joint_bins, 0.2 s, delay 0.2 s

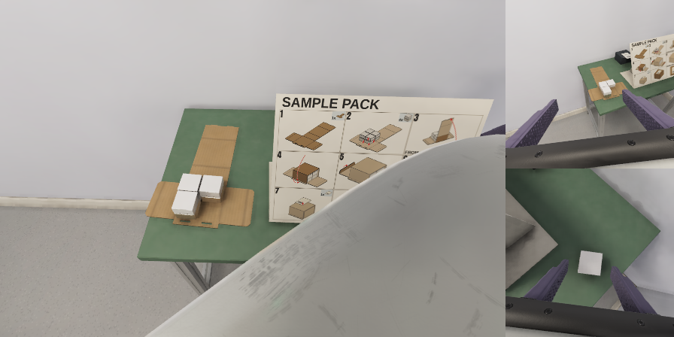R joints 111 126 -107 66 -79 73 -62, 145 -768 83, 42 0 -91, -1 -100 0, 84. L joints 4 63 43 134 -65 85 -5, 352 245 390, 49 -70 -52, -79 -61 6, 128. Torso joints 388. Base. Head -36 52. Camera 131 -44 550, 50 -36 -79, -59 -81 0

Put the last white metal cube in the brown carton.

137 124 112 120 131 121 122 127 128 128 128 128 128 128 128 255 128 128 128 128 128 128
